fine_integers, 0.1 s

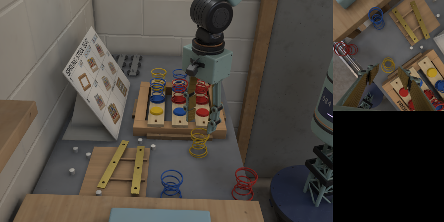R 781 142 983, -1 -1 -100, 46 -89 0, 74. Base. Camera 1137 931 1575, -24 -80 -55, -96 28 2
78058,14228,98286,30465,7470,-147,7450,0,0,0

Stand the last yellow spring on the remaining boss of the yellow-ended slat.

78013,14179,97614,30541,7490,26,7449,7,5,0
